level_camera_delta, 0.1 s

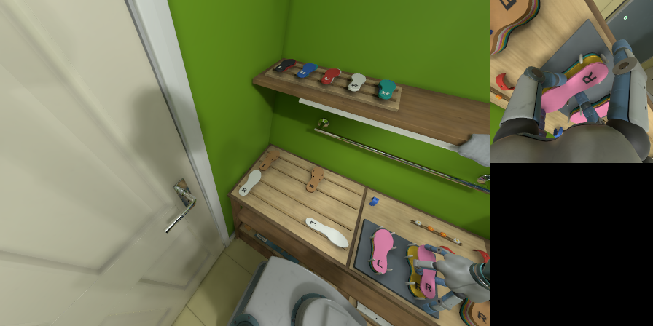R 612 657 58, 7 99 10, -85 0 53, 29, tips 0 -25 155, 98 0 156, 0 23 155, -97 0 156. Base. Camera 1495, 0 77 64, 100 0 0

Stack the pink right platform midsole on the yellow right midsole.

R500511500500500500485t500507497i500500500m500487494r500500500 B500500500
